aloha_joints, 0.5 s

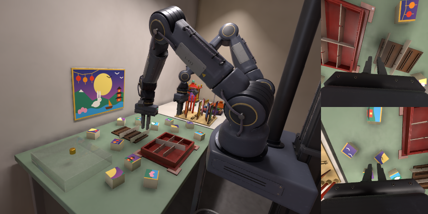R joints -16 39 -6 108 -25 40 31, 440 -130 119, 0 0 -100, 0 100 0, 14. L joints -3 51 10 93 -39 47 -35, 500 119 77, -1 0 -100, 96 28 -1, 14. Torso joints 542. Base. Camera 27 704 404, 53 -80 -27, -81 -58 10
[-0.050, 0.897, 0.166, 1.625, -0.676, 0.819, -0.609, 0.13, -0.282, 0.680, -0.108, 1.876, -0.428, 0.700, 0.538, 0.13, 0.542, 0.000, 0.000, 0.000]

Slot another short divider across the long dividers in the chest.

[-0.012, 0.948, 0.215, 1.533, -0.713, 0.866, -0.834, 0.13, -0.282, 0.679, -0.108, 1.877, -0.428, 0.700, 0.538, 0.13, 0.542, 0.000, 0.000, 0.000]
